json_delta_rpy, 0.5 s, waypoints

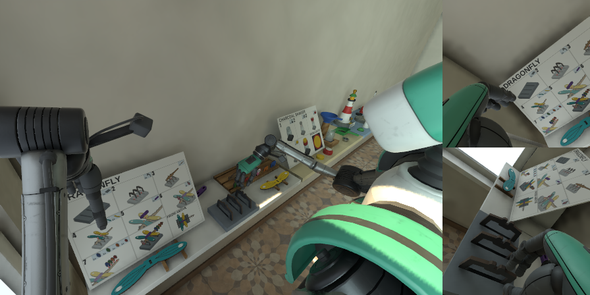R 498 -109 901, 1 8 -100, 17 98 8, 16, tips 15 31 124, 24 62 126, 6 62 125, -10 40 66, -22 39 59. L 410 427 1204, 0 0 -100, -100 0 0, 96, tips 15 12 123, 21 -106 124, 4 -106 125, -13 -107 122, -28 -104 102. Base. Camera 54 424 1498, 65 -56 -51, -63 -77 4

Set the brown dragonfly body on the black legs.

{"right": {"position": {"x": 52.9, "y": -64.7, "z": 1.9}, "rotation": {"roll": -1.8, "pitch": 0.8, "yaw": -32.4}, "thumb": {"thumb_x": 0.0, "thumb_y": 0.1, "thumb_z": 0.0}, "index": {"index_x": 0.1, "index_y": -0.3, "index_z": 0.0}, "middle": {"middle_x": 0.0, "middle_y": -0.6, "middle_z": 0.0}, "ring": {"ring_x": -0.1, "ring_y": -0.2, "ring_z": -0.2}, "little": {"little_x": 0.2, "little_y": 0.0, "little_z": 0.0}}}
